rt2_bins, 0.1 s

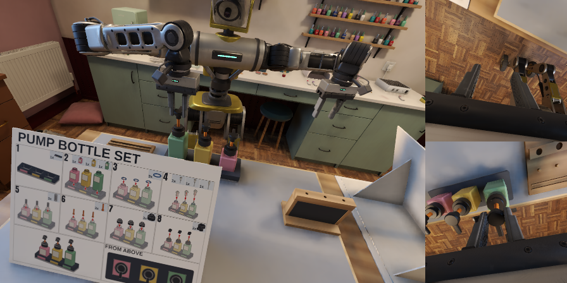R 382 -156 230, 0 1 -100, -18 -98 -1, 26. L 300 360 223, 0 0 -100, 2 -100 0, 52. Base. Camera 899 -98 533, -78 9 -62, 2 99 11

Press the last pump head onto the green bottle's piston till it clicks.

0 128 128 126 128 128 128 215 128 128 128 128 128 128 134 128 128 128
